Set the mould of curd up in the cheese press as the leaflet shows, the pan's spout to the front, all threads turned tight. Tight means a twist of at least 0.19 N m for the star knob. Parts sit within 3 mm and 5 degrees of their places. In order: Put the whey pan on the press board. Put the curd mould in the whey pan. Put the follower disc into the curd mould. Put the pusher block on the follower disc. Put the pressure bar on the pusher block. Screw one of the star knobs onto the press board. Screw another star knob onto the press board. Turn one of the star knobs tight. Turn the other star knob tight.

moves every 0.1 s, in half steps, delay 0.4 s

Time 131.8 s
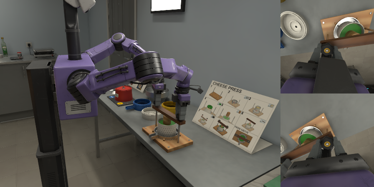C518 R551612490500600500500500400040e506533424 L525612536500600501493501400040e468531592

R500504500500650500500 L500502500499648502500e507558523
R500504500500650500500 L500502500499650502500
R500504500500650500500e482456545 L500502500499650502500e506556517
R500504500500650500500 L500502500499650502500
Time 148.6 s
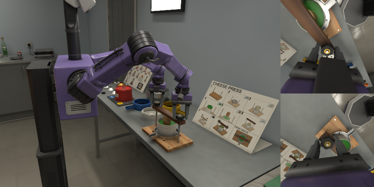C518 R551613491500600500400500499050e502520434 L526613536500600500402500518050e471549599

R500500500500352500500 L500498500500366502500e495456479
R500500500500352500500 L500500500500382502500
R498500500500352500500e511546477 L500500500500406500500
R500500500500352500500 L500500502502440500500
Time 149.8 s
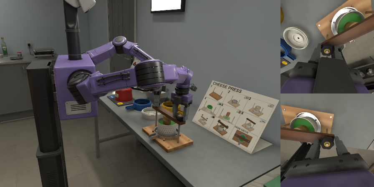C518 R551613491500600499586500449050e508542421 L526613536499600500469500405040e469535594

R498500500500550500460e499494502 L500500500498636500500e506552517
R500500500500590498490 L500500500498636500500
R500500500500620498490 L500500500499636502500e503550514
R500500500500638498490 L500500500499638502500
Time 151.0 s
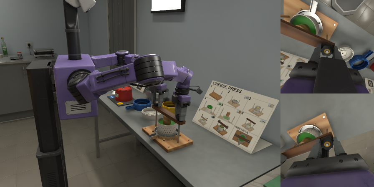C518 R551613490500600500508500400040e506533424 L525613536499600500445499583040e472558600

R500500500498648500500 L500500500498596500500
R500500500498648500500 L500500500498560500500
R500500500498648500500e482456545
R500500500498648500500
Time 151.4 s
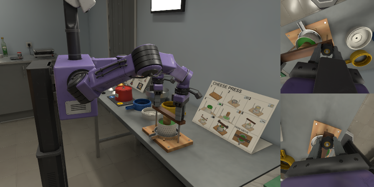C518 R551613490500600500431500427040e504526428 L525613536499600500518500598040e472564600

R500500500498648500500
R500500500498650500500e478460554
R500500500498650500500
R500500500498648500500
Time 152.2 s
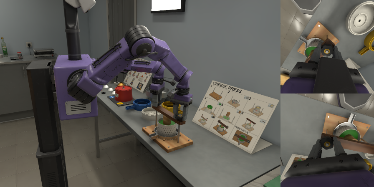C518 R551613490500600500427500568040e499514442 L525613536500600501550500587040e472567600

R500500500500602500500
R500500500498566500500
hold
hold
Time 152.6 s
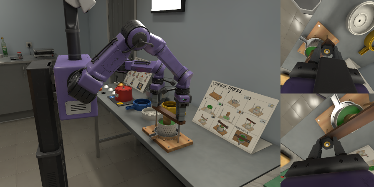C518 R551613490500600500510500599040e493509454 L525613536499600501550500587040e472567600

hold
hold
hold
hold
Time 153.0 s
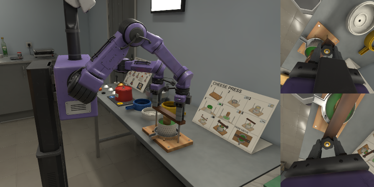C518 R551613490500600500546500589040e492508458 L525613536500600501550500587040e472567600

R500498500500474500511 L500500500500478500510
R500498500500446500500 L500500500500452500500e502486500
R500500500500408500500 L500500500500414500500
R500500498498380500500 L500500500500388500500e501468504
R500500500500362500500 L500498498500372500500
R500500500500354500500e530526434 L500500498500366500500e500462500
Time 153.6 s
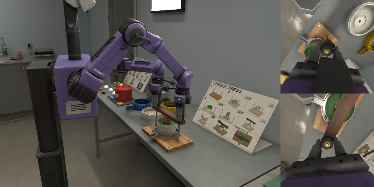C518 R551613491500600500536500593051e492508457 L525613536500600501541500591050e472566600

R500500500500352500500 L500500500500364500500
R500500500500352500500 L500500500500362500500e496460501
R500500500500352500500 L500500500502362500500
R500500500500354500500 L500498500502362500500e499460494
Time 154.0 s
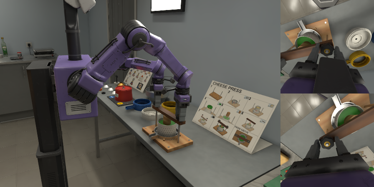C518 R551613491500600500467500594051e496511448 L525613536499600500477500597050e472560600

R500500500500352500500e524544445 L500498500502364500500
R500500500500352502500 L500498500500364500500
R500500500500352502500 L500500500500362500500
R500500500500354500500 L500500500500362500500e497454486
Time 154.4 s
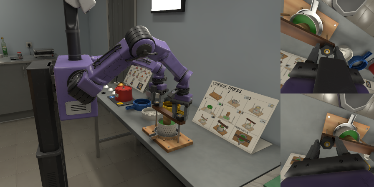C518 R551613491500600500412500548051e499515440 L525613536499600500421499562050e471555600

R500500500500354500500 L500500500500362500500
R500500500500352500500e514548464 L498498500500364500500
R500500500500352500500 L500498500502364500500
R500500500500352500500 L500498502500366502500e493454479
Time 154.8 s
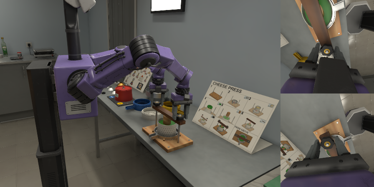C518 R551613491500600500409499458051e503524430 L525613536499600500402500480050e471545598

R500500498500352500500 L500500500500382500500
R500500500500352502500 L500500500500404500500e495472487
R500500500500352502500 L500500500500440500500
R500500500500352502500e508542480 L500500500500472500460
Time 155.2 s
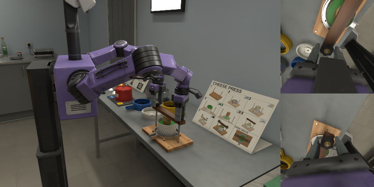C518 R551613491500600499469499405051e506531425 L525613536499600500443500418050e470537595

R500500500500352500500 L500500500500512500460
R500500500500356500500 L500500500500548500460
R500500500500372500500 L500500500500584500490e506530515
R500500500500398502500 L500500500500612500490
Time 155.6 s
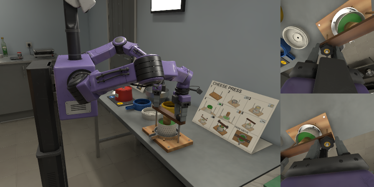C518 R551613490500600499550500413051e507538422 L525613536499600500483500402046e469534593

R500500500500434502500 L500500500500628500490e507550523
R500500500500472500460 L500500500498636500500
R498498500500514500460e500502498 L500500500498638500500
R498500500500550500460 L500500500498638500500
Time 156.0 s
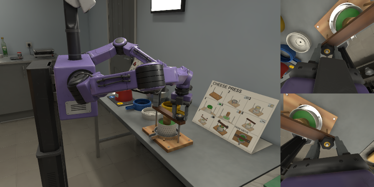C518 R551613490500600499595500470051e508543420 L525613536499600500449500414039e470537595

R500500500500590500490 L500500500498638500500e504548516
R500500500500620498490 L500500500498638500500
R500500500500640498490 L500500500498638500500e505554511
R500500500500646498500e493464512 L500500500498636500500
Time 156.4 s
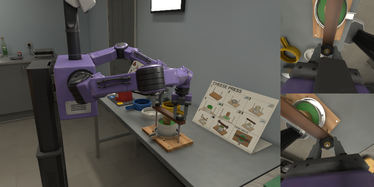C518 R551613491500600500596500473040e508543420 L525613536499600500404500474039e471545598

R500500500500648498500 L500500500498636500500
R500500500500648498500 L500500500498636500500
R500500500498648499500e490460519 L500500500498638500500e502544501
R500500500498648499500 L500500500500638500500
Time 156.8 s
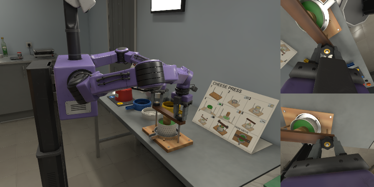C518 R551613491500600500556500417040e507538422 L525613536500600500412500548039e471553600

R500500500498648500500 L500500500498638500500e500550500
R500500500498648500500e488456529 L500500500498634500500
R500500500498648500500 L500500500498618500500
R500500500498650500500 L500500500500596500500
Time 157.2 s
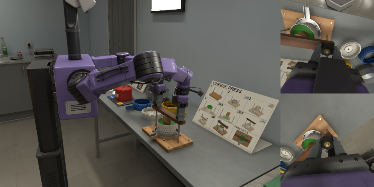C518 R551613490500600500477500403040e506532425 L525613536499600500470500596039e472560601

R500500500498650500500e484456539 L500500500500562500500
R500500500498650500500
R500500500498648500500
R500500502498648500500
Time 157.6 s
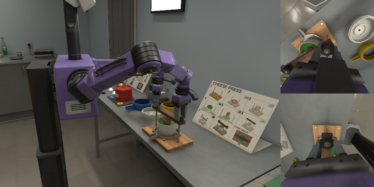C518 R551613490500600500412500452040e504525429 L525613536499600500538500593039e472566600

R500500502498648500500e478460554
R500500502500648498500
R500500502500648498500
R500500502500648498500
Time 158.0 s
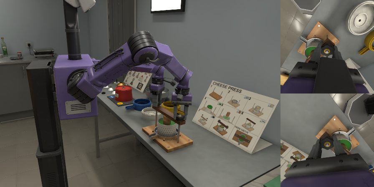C518 R551613490500600500405500532040e501518437 L525613536500600501550500587039e472567600

R500500500500648498500e474472564
R502500500498644499500
R502500500498628499500
R502500500498602499500
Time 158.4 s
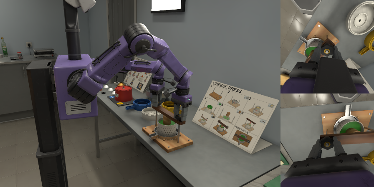C518 R551613490500600500460500592040e497512446 L525613536500600501550500587039e472567600

R502500500498566499500
hold
hold
R502500500500504500500
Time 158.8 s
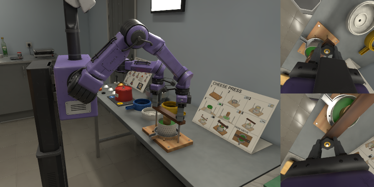C518 R551613491500600500532500595040e493508456 L525613536500600501550500587039e472567600

hold
hold
hold
L500500500500476500511
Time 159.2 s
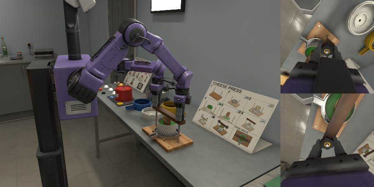C518 R551613491500600500546500589040e492508458 L525613536500600501550500587039e472567600

L500500500500450500500e502488500
L500500500500414500500
L500500500500390500500e500470502
L502500500500372500500
L502500500500366500500e500460500
L502502500500364500500
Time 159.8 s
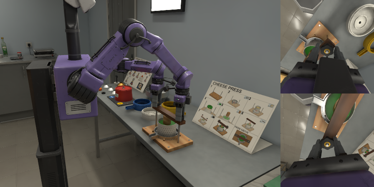C518 R551613491500600500546500589040e492508458 L525613536500600500536500593050e472565600

L500500500500362500500e501458496
L500498500502362500500
L500498500502362500500e499458494
L502500500502364500500
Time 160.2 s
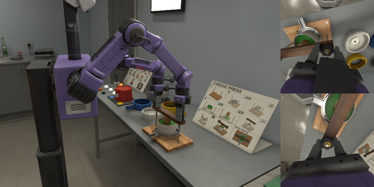C518 R551613491500600500546500589040e492508458 L525614536499600500468500595050e472559600

L500500500500364500500
L502500500500364500500e496456491
L500500500500362500500
L500500500500362500500e495458487
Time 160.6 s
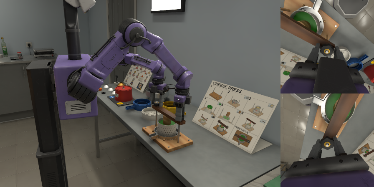C518 R551613491500600500546500589040e492508458 L525613536500600500411500546050e471551600

L500500500500362500500
L502500500500364500500e494454481
L502500500500366502500e495456479
L502500501500382502500
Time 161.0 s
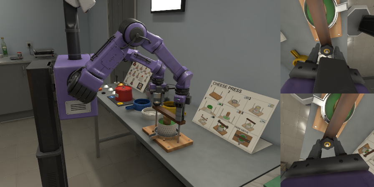C518 R551613491500600500546500589040e492508458 L525614536500600500404500471050e471544598

L500500500500406500500
L500500502500440500500e496482491
L500500500500474500460
L500500500500512500460
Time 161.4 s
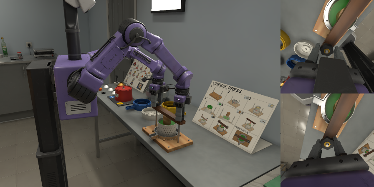C518 R551613491500600500546500589040e492508458 L525614536500600500443500418050e470538595

L502500500500548500460
L502500500500584500490e506530515
L502500500500612500490
L502500500500628500490e507548523
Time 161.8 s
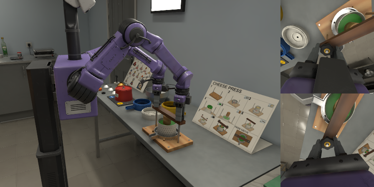C518 R551613491500600500546500589040e492508458 L525614536499600500482500402040e469534593

L502500500498636500500
L502500500498636500500e506552519
L500500498498638500500
L500500498498638500500e504550516
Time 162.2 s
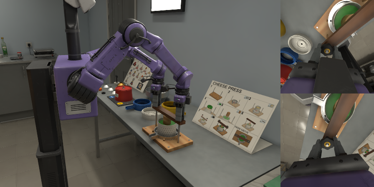C518 R551613491500600500546500589040e492508458 L525614536499600500441500420040e470539596

L500500498498638500500
L500500498498638500500e504548509
L500500498498636500500
L500500498499636502500e505550503
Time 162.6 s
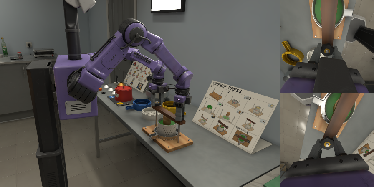C518 R551613491500600500546500589040e492508458 L525614537499600500401500483040e471547599

L500500498499638502500
L500500498499638502500e502548501
L498500499498638500500
L498500499498638500500e499548502
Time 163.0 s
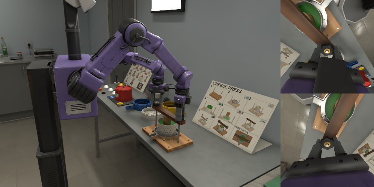C518 R551613491500600500546500589040e492508458 L526614537500600501417500556040e471554600

L498500499498634500500
L498500500499618502500e501540496
L498500500499594502500
L498500500499560502500
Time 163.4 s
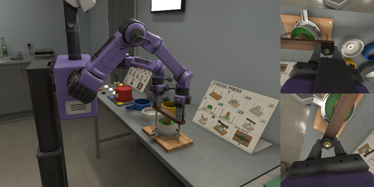C518 R551613491500600500546500589040e492508458 L526614536500600500471499596040e472560600

L498500500498532500500
hold
hold
hold
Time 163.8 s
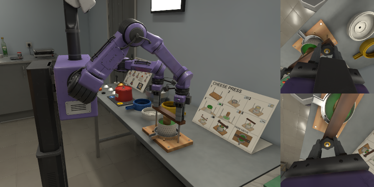C518 R551613491500600500546500589040e492508458 L526614536500600501542500591040e472567600

R500500500500500500500 L500500500500500500500
hold
hold
hold
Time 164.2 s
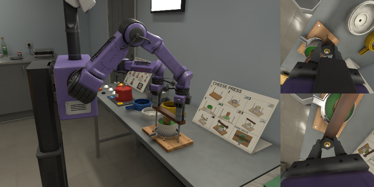C518 R551613491500600500546500589040e492508458 L526614536500600500549500587040e472567600

R500500500500500500526 L500500500500500500526
hold
R500500500498500500500 L498500500500502502500
R500498500
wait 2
R500498500 L500498500
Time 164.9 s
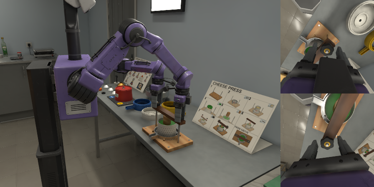C518 R551613491500600500546500589066e492508458 L526614536500600500549500587066e472567600

R500490500500498500500 L500490500500498500500
R500478500500494500500 L500476500500494500500
R501452498500484500500 L499452502500484500500
R503426495500476500500 L497426505500474500500
R514412472500464500500 L486412528500464500500e484438526
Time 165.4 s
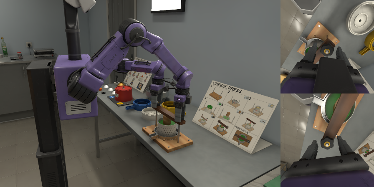C518 R551613491500600499546501589066e492508458 L525614536499600500550500587066e472567600

R529412446500458500500 L469412554500458500500e468438548
R546428415500454500500 L454428585500454500500e446448576
R557444399500454502500 L444444603500454500500e429456590
R559462392500458502500 L441460608500458502500e424468587
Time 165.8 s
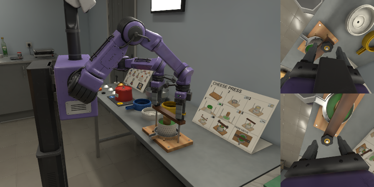C518 R551605490500600499538501593066e489505454 L525606537499600500542500591066e471559601

R555470399498462500500 L446468603500462502500
R543478418498470500500 L455476582500470502500
R530484442498480500500 L468484559500478502500
R517490467500488500500 L479492534
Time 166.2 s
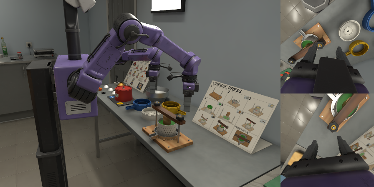C518 R558593477500600500513500599066e490505442 L518594550500600500518500598066e462552614

hold
hold
hold
hold
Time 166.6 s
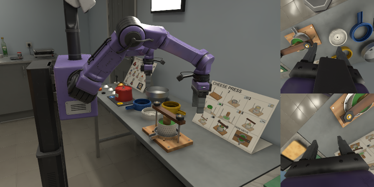C518 R565590464499600499497500600066e491508435 L511590563500600500502500600066e453549622

R500500500
hold
hold
hold
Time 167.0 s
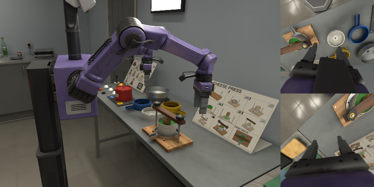C518 R566589463500600500495500600066e491508435 L511590564499600500500500600066e452549622

R500502500
hold
hold
R500500500
